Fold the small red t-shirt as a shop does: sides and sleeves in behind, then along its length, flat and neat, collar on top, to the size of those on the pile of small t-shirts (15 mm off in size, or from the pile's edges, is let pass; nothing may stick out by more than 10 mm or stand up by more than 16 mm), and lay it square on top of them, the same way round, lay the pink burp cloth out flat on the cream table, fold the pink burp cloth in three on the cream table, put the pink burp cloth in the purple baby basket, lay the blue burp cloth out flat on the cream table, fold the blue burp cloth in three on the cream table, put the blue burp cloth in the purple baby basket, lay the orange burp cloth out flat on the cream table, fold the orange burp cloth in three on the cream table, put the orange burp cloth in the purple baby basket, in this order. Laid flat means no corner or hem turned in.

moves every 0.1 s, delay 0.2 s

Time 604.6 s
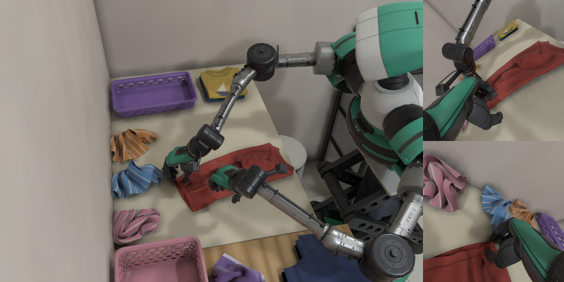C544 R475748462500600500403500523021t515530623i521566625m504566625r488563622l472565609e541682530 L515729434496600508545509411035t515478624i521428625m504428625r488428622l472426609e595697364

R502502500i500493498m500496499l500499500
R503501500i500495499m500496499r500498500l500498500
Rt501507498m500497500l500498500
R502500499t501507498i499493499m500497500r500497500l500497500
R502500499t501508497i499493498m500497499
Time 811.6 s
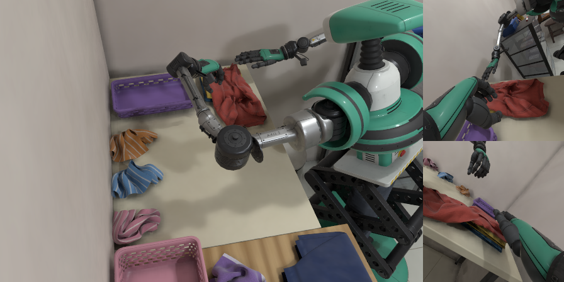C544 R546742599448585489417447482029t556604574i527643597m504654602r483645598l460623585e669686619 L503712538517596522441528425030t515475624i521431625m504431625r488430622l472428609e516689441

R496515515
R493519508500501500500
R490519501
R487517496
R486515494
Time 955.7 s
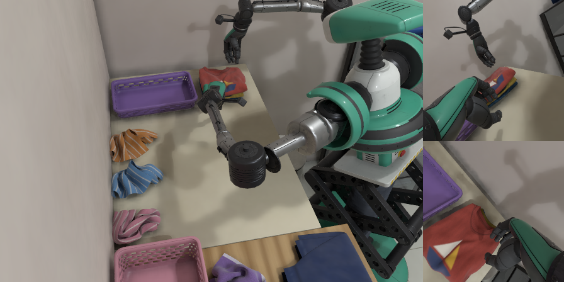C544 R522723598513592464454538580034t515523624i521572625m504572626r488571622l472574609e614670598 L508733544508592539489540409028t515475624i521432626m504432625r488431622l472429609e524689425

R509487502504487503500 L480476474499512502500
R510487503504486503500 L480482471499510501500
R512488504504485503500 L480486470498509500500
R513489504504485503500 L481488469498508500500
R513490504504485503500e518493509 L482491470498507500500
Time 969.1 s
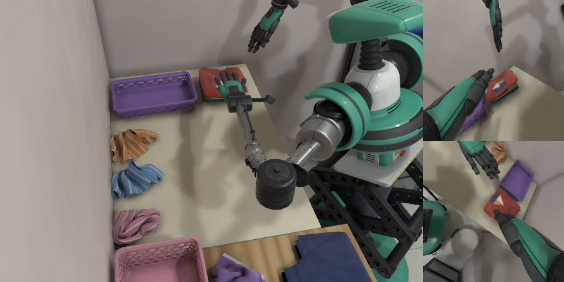C544 R561700590541591509412542479028t556604574i526640601m504653602r483645598l460622585e643663613 L519724532493591542513542410029t556396575i526357597m504347602r482355597l460377586e540688408

B495502550
R500500499 B494502558
B493503565
B493503571
B493503576
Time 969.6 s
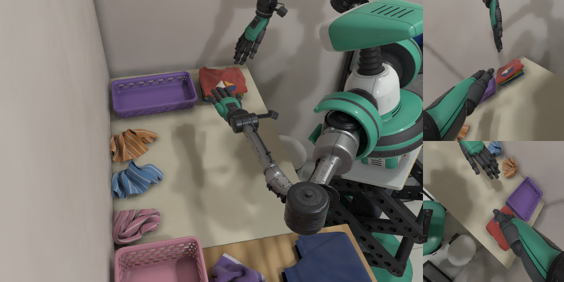C544 R546700572539591516417542464028t556604574i526640601m504653602r483645598l460622585e625663609 L515724507486591540528543414029t556396575i526357597m504347602r482355597l460377586e556688391

B493503580
B492503582
B491503583
B492503582
B492503581
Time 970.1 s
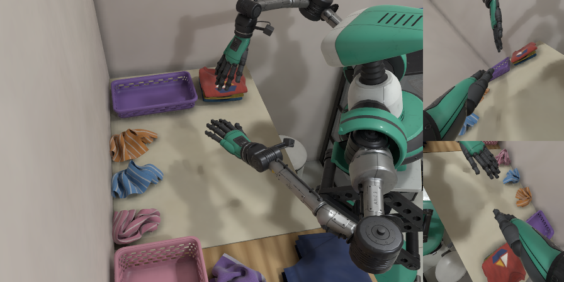C544 R529700538533591527431542441028t556604574i526640601m504653602r483645598l460622585e594663596 L517724467475590535552543426029t556396575i526357597m504347602r482355597l460377586e589688367

B492503578
B493503574
B494503569
B494503563
B494503555
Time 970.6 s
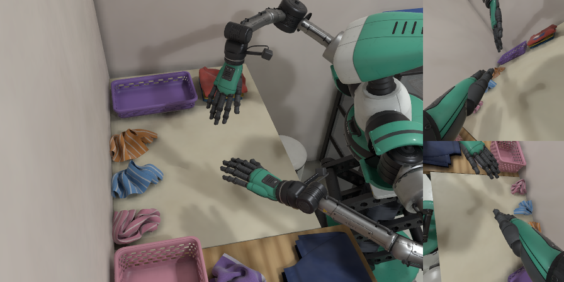C544 R522699500524591535450542424028t556604574i526640601m504653602r483645598l460622585e567663575 L531724429466590526571543444029t556396575i526357597m504347602r482355597l460377586e629688354

B495502547
B496501538
B498501529
B499501519
B499501509
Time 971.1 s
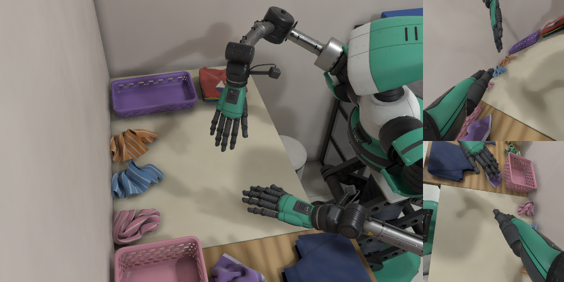C544 R523699476517591539465542417028t556604574i526640601m504653602r483645598l460622585e553663556 L545724408462590520579543457029t556396575i526357597m504347602r482355597l460377586e657688351

hold
hold
hold
hold
hold
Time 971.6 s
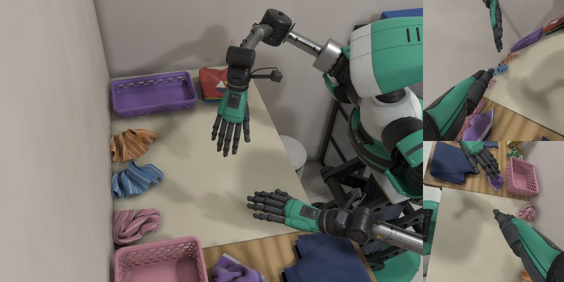C544 R524699473516591539467542416028t556604574i526640601m504653602r483645598l460622585e551663552 L547724405462590519581543459029t556396575i526357597m504347602r482355597l460377586e662688351

hold
Lt501500500i500500501
Lt515514508i499507508m500504504r500501502
Lt522541526i497518518m500517514r502509509l501502502
Lt506570541i496527521m500529518r503521517l504506507
Lt466588542i496526517m500536516r504524517l508512512
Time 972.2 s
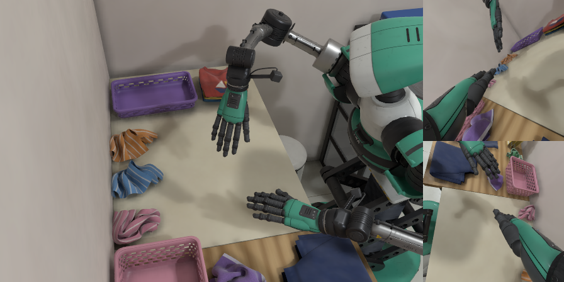C544 R524700473516591539467542416028t556604574i526640601m504653602r483645598l460622585e551663552 L547724405462590519581543459033t564403579i526361602m504350605r482355598l460377586e661688351

Lt445576525i497520511m500525510r503520512l510515513
Lt454543508m500517504r502516507l507509508
Lt477523497r501513505l503503503
Lt490510497l501503502
Lt493506498l501503502
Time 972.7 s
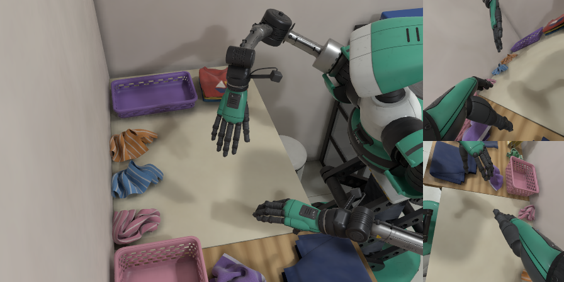C544 R524700473516591539467542416028t556604574i526640601m504653602r483645598l460622585e551663552 L547724405462590519581543459096t524504625i521394624m505391625r487387620l470392600e661688351

hold
hold
Rt502499501i500502498
Rt517484510i499495506m500495506r500498502l500500501
Rt522456528i497483515m500481516r501490509l502498503
Rt503427543i496472520m500470519r503479517l505494508
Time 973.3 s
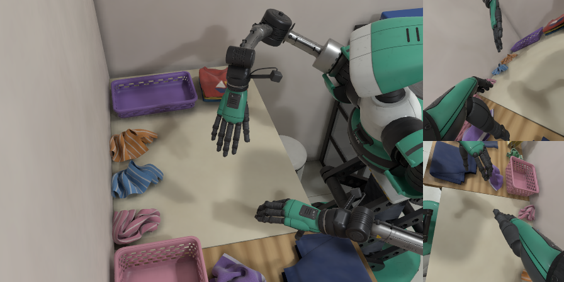C544 R524700473516591539467542416028t556604574i526641601m504653602r483645598l460622585e551663552 L547724405462590519581543459096t515512623i521394624m505393625r487393622l472396602e661688351

Rt462411541i496472517m500463515r504474518l509487513
Rt446427523m500473508r503479512l509486513
Rt454455505i499491504m500484503r502484507l506491508
Rt476479497r501489504l503495504
Rl502497502
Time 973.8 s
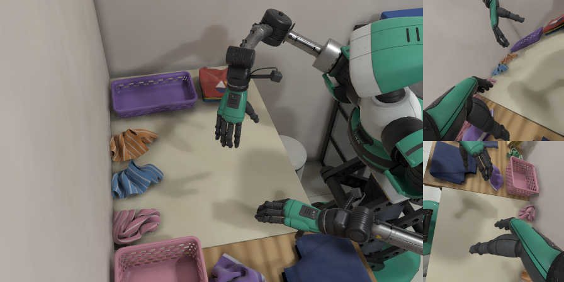C544 R524700473516591539467542416087t541509626i521609623m504612624r486618618l468611597e551663552 L547724405462590519581543459096t515512623i521394624m505393625r487393622l472396602e661688351

Rt495497499
hold
hold
hold
hold
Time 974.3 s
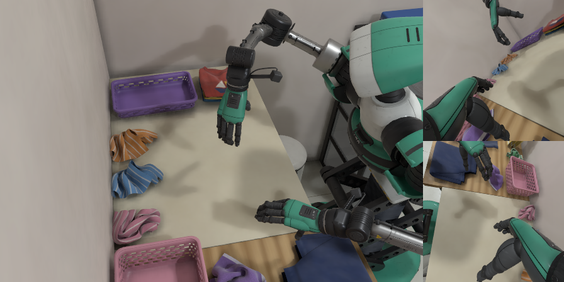C544 R524700473516591539467542416096t515488623i521606624m504606625r487607622l472605602e551663552 L547724405462590519581543459096t515512623i521394624m505393625r487393622l472396602e661688351

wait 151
B503500500
B510500501
B518499501
B522499500
B519499500
B510499500
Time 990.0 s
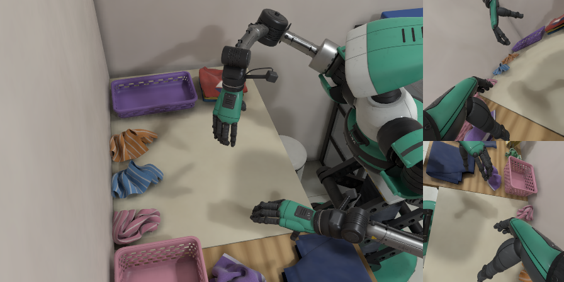C544 R519699472516591539467542416096t515488623i521606624m504606625r487607622l472605602e547663552 L542724404461590519581543459096t515512623i521394624m505393625r487393622l472396602e658688351

hold
hold
hold
hold
hold
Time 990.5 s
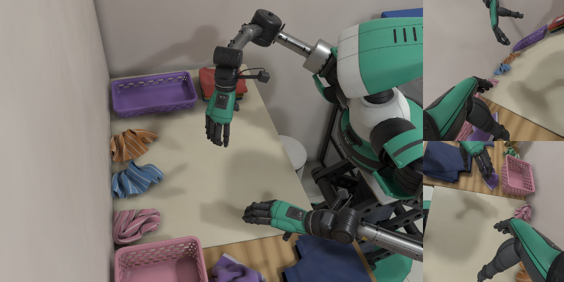C544 R516699472516591539467542416096t515488623i521606624m504606625r487607622l472605602e542663551 L539724404461590519580543459096t515512623i521394624m505393625r487393622l472396602e653688350

hold
hold
hold
hold
hold
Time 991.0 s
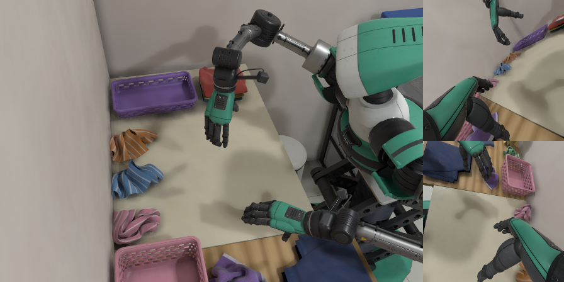C544 R515699472516591539467542416096t515488623i521606624m504606625r487607622l472605602e542663551 L538724404462590519581543459096t515512623i521394624m505393625r487393622l472396602e653688350

hold
hold
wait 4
R500501507498500501500t500502500i500499500m500499500r500498500l500498501 L488498504499500498500t500497501i500503501m499504500r500504500l500502501
R499502514495500502500t500507502i500496501m500497501r500496500l500497502 L475496509498499496500t500493501i500507501r500503500
R497503518494501503500t500503501m500496500 L467495512498499495500t500493501i500507501m500506500r500505500l500503502
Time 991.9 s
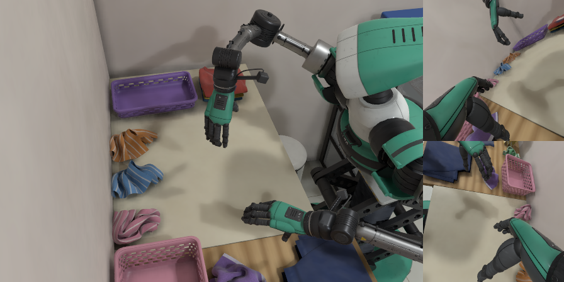C544 R515700472516591539467542416096t515488623i521606624m504606625r487607622l472605602e542663551 L538724404462591519581542459096t515512623i521394624m504394625r487393622l472396602e653688350

R497503519493501503500t500504501i500496501l500499500 L465495512498498495500t500493500i500507500m500506500r500505500l500504502
R498503519493500503500m500496500r500497500l500497501 L464496513497498495500t500494500i500506500m500506500r500505500l501507503
R499504521493500503500t500505501i500497501m499500500r500494500l500495502 L463496513497498495500t500494500i500506500m500507500r500507500l501507503
R498505523492501504500t500501500i500498500m500498500r500499500 L459497514497498495500t500493500i500506500m500506500r500510500
R497505524492501504500t500503500i500496500m500495500r500496500l499498501 L457498516497498494500t500491500i500508500m500507500r500512500l500507503e443494512
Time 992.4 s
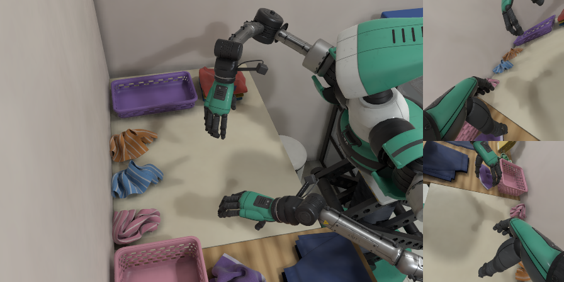C544 R513702481511595528465530411091t515495625i521600626m504601625r487601622l473598606e546668564 L520722409471595514585532459082t515501624i521406625m504403625r487401622l472403606e628688346

R497505526492501504500r500496500 L455498517496498494500m500511500r500511500l500510502e443492517
R498505527491500504500t499505499i500497499m500495500l499499501 L454498516496498494500t500494500i500506500m500512500r500506500l500510502e446492521
R498505527491500504500t499503500i500497500m500495500r500496500 L454499517497498494500t500495500i500506500m500510500r500505500
R497505526491501504500t500505500i500496500m500495500r500496500l500496501 L454500517497499494500t500495500i500506500m500505500r500505500l500505500
R497505525491501503500t500504500i500495500m500495500r500496500 L456505517496499493500t500495500i500505500m500504500r500505500l500504500
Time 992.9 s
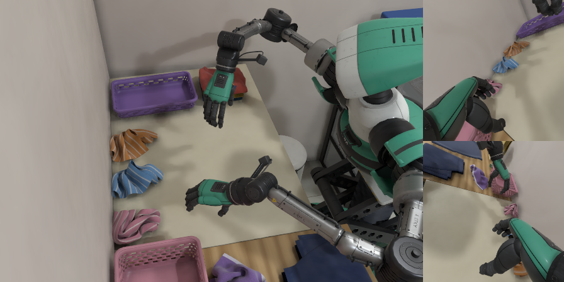C544 R512705493504599512462513408080t515500625i521594625m504595625r488595622l472593608e556675579 L497722417483598508590519461059t515491624i521416625m504418625r488416622l473416609e599686353

R498506525491500503500t500506500i500493500m500495500r500496500l500495501 L458510516496498493500t500495500i500505500m500504500r500505500l500504500
R498505524492500504500t500503500i500496500m500495500r500495500 L460513515497498494500t500496500i500505500r500504500l500503500
R498504522493501504500t500503500i500495500m500495500r500495500l500496500 L463515514497499495500t500496500i500505500m500503500r500504500l500504500e467500539
R499504520493501503500t500503500i500496500m500495500r500495500 L466516513497499495500t500496500m500502500r500503500
R499504519493500502500i500496500m500495500r500495500l500496500 L468517511497499496500t500498500i500501500m500501500r500503500l500503500
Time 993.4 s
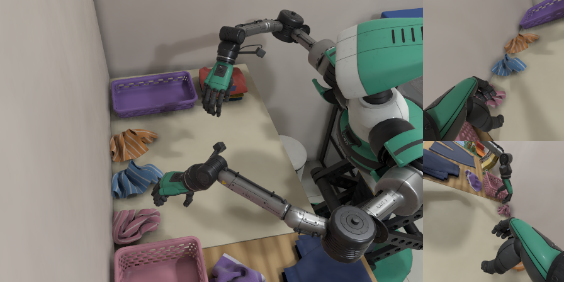C544 R510707506498600495461495408066t515506625i521587626m504587625r488588622l472586609e570682591 L475727426496600503593505462045t515484624i521424625m504424625r488423622l472422609e574685371

R498504518494500502500t500503500i500495500m500495500r500495500 L471517511497499496500t500491499i500504500m500503500
R498503515495500502500t500503500m500496500r500496500 L474516510497499497500t500497500i500501500m500502500l500501500
R499502509497500502500t500503500 L484510506498499498500t500493500i500504500m500502500
Rt500504500 Lt500502501i500499500
Rt500501500i500499500 L499500497500500501500
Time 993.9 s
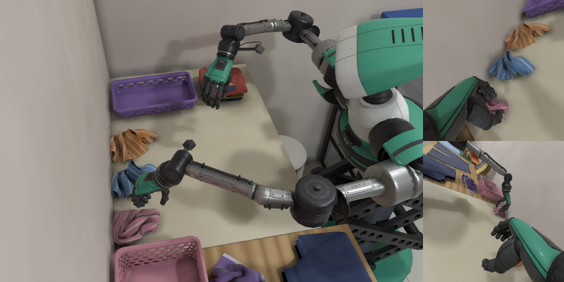C544 R508709514493599484461483409055t515510625i521580625m504580625r488581622l472582609e581686596 L460735432506600498593494464034t515477624i521428625m504428625r488427622l472425609e560687395

R501499499t500505500i500496500m500498500 Lm500499500
Rt500502500i500499500m500499500
Ri500501500m500501500 L500500501t500498500i500502500m500502500r500502500l500502500
Rm500501500 L498503502t500495499m500501500
L495506502499500499500t500497500m500501500r500502500
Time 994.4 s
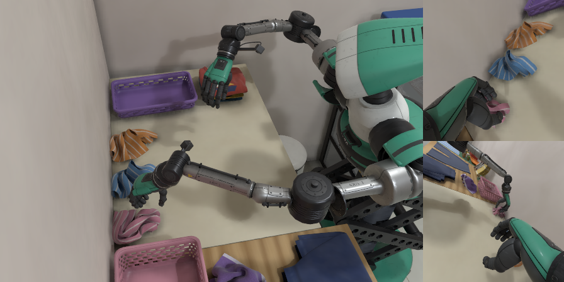C544 R508709514493598484461483409048t515515625i521578626m504578625r488580622l472582609e582686597 L459736432505600498593495464036t515478625i521428625m504427625r488427622l472425609e559688398

L494509503499500498500r500504500l500503500
L494511503t500494499i500503500m500502500r500505500l500505500
L496513502499500499500t500499500i500502500r500502500l500502500
L498514501t500498500i500504500m500504500r500502500l500502500
L500514500t500498500i500502500m500501500r500503500l500503500
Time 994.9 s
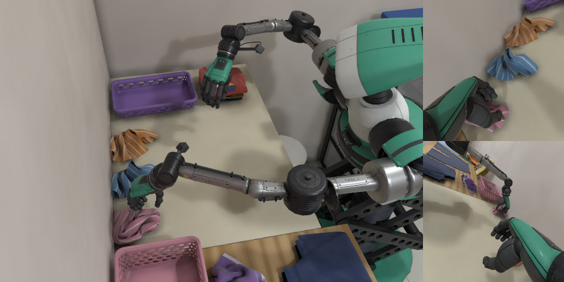C544 R508709514493598484461483409050t515515625i521579625m504579625r488580622l472582609e582686597 L457740433507600497593492464027t515472624i521431625m504430625r488432622l472431609e557689405

L500513500500500500500t501488497i500506499m500502499
L500511500t499500500i501500500m500500501r500501500l500501500
L500510500t500498500i500502500m500501500r500503500l500503500
L500506500t500496499i500503499m500503499
Lt500495499m500503499r500503500l501503500
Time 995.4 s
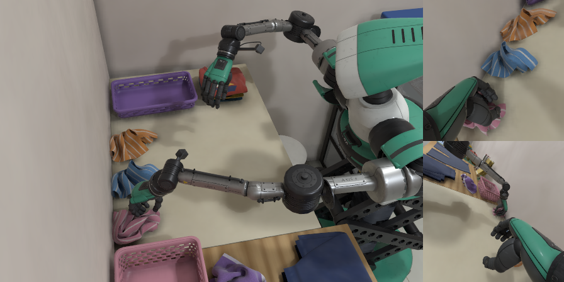C544 R508709514493598484461483409050t515515625i521579625m504579625r488580622l472582609e582686597 L457747433508600497593491464019t515467623i521435625m504432625r488435622l472433609e557693408

Lt500498500i500502500r500502500l501502500
Lt500502501i500499501m500500501
Lt500503501r500502500l500501500
Lm500501500r500502500l500502500
Lm500501500
Lt500502500
hold
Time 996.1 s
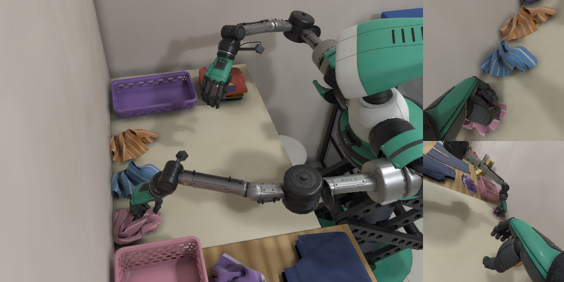C544 R508709514493598484461483409050t515515625i521579625m504579625r488580622l472582609e582686597 L457748433508600497593491464015t516466624i521437625m504435625r488440622l473438609e557693409

hold
L499500500r500499500l500499500
Lt500499501i500502500m500503500r500498500l500498500
L501500499t500496500m500501500r500501500l500500499
L503500499t501487496i500506498m500503499l500501500
L503500498t502479492i500511496m500506498r500503500l500503500
L503500498t502482493
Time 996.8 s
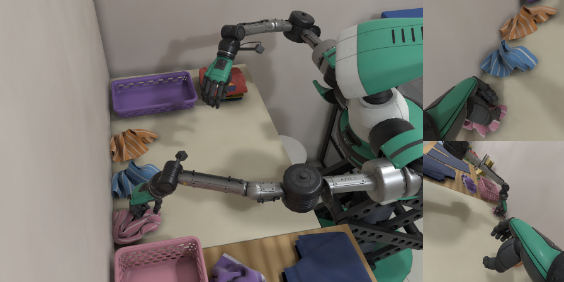C544 R508709514493598484461483409050t515515625i521579625m504579625r488580622l472582609e582686597 L456749433508600497593491464014t516467624i521439625m504437625r488440622l473438609e557693409

L504499498t501490496
L504499498i499506498r500502500l500502500
Lt501493497i499507498m500502499
Lt501492497
Li500508498m500503500r500501500l500501500
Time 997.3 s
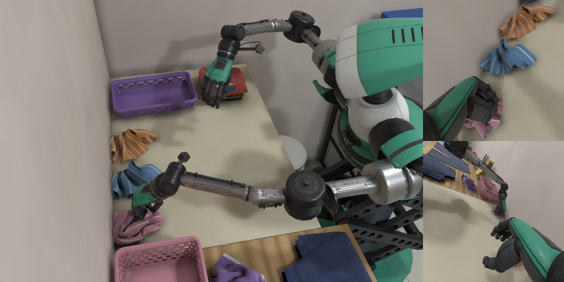C544 R508709514493598484461483409050t515515625i521579625m504579625r488580622l472582609e582686597 L458749432508600497593491464000t516453620i521444623m504443623r488443622l473441609e558694404

Lt501491497r500501500l500501500
Li500509497r500502500l500502500
Lt502490496i499509497m500504499r500502500l500502500
Li499510497r500502500l500502500
Lt502489495r500502500
L500498500m501504498l500501500
L501494500i499510496l500501500
L503489501r500501500l500501500
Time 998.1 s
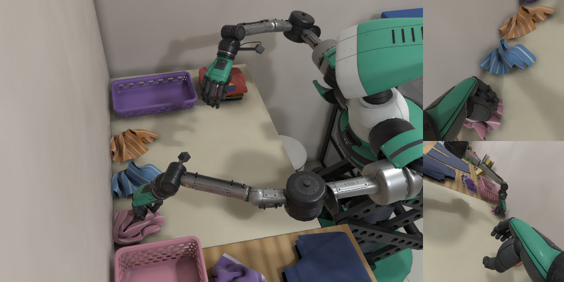C544 R508709514493598484461483409050t515515625i521579625m504579625r488580622l472582609e582686597 L458748432508600497593491464000t515453620i521445625m504444624r488447622l472445609e558694404

L504486501
L505484501501500501500e504490486
L506484500502500504500e506490478
L507483500503500506500
L508483500503500506500
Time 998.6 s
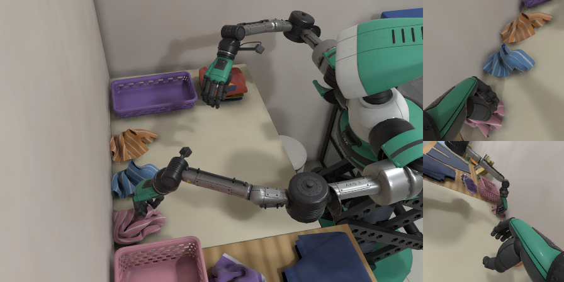C544 R508709514493598484461483409050t515515625i521579625m504579625r488580622l472582609e582686597 L460743432507600497593492464000t515452620i521445625m504444624r488448622l472446609e559691400

L508485501502500505500
L506487501502500504500
L505490501502500503500
L503494500501500502500
hold
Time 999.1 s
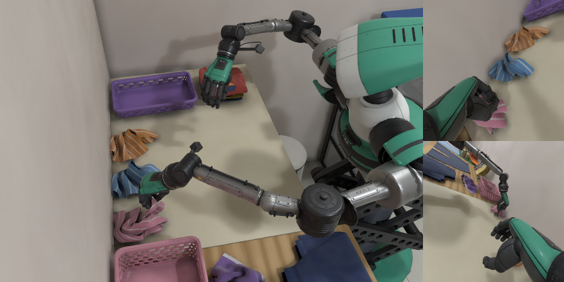C544 R508709514493598484461483409050t515515625i521579625m504579625r488580622l472582609e582686597 L463735433497600501593503464000t515452620i521446625m504444624r488448622l472446609e563688388

hold
hold
hold
hold
hold
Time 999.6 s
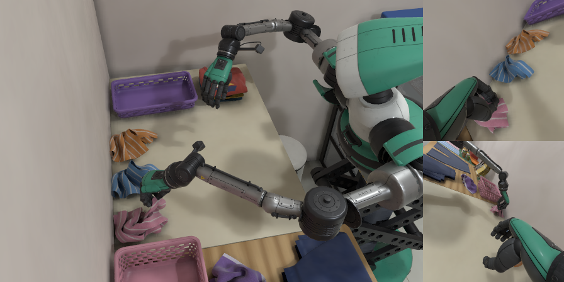C544 R508709514493598484461483409050t515515625i521579625m504579625r488580622l472582609e582686597 L463733433495600502593505464000t515452620i521445625m504444624r488448622l472446609e564687386

hold
hold
hold
hold
hold
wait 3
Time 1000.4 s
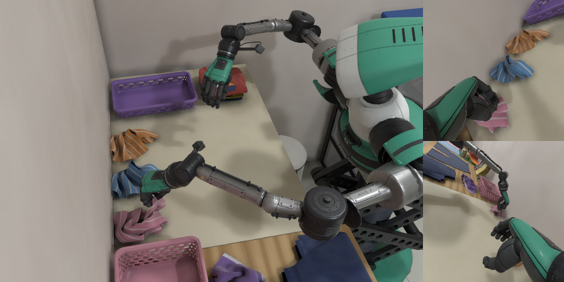C544 R508709514493598484461483409050t515515625i521579625m504579625r488580622l472582609e582686597 L463734433495600502593505464000t515451620i521445625m504444624r488448622l472446609e564687386

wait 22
Lm500504499
hold
Li499510496
Lm500504498l500501500
hold
Lt502490496
hold
hold
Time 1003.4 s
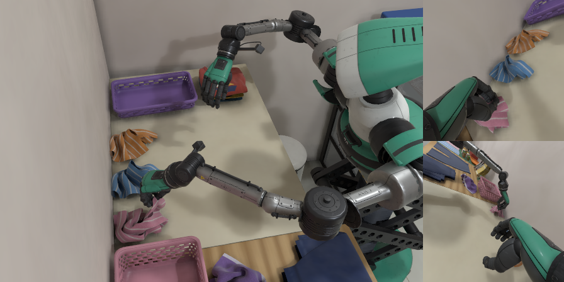C544 R508709514493598484461483409050t515515625i521579625m504579625r488580622l472582609e582686597 L463734433495600502593505464000t515451620i521445625m504445624r488448622l472447609e564687386

Li499511496r500501500
Lt503490495m501505498
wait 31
L505490500501501502500
L510479500502502503500
R501499500 L513473499502502504500
L513473500502502504500
L513473500502503503500e510489486
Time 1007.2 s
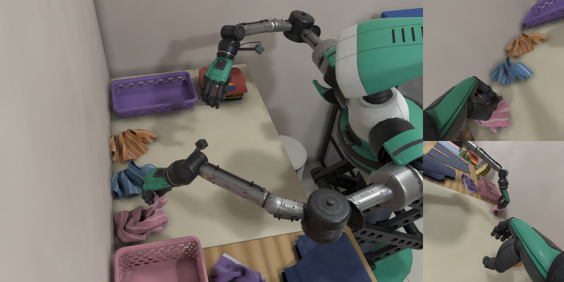C544 R508709514493598484461483409050t515515625i521579625m504579625r488580622l472582609e582686597 L465730433493600503592508463000t515451620i522446625m504445624r488449622l472447609e566686383

L513472500502503503500e510488487
L514469500502503504500
L515468500502503505500
L515466501502504505500
L516465501503504505500
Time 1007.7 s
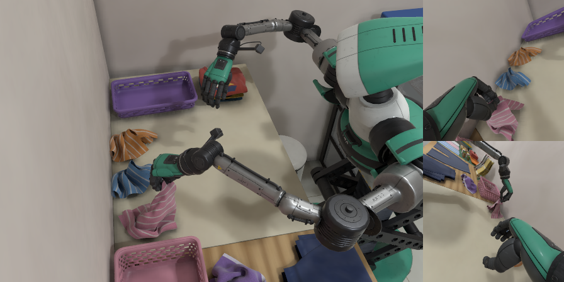C544 R508709514493598484461483410050t515515625i521579625m504579625r488580622l472582609e582686597 L472715433486599507590516459000t515451620i522446625m504445624r488449622l472447609e571681375

L517463502503504505500
L517462502503503505500e511489490
L517461503503503505500e511489491
L518460503504504505500e510491492
L518459503504504505500e510491493
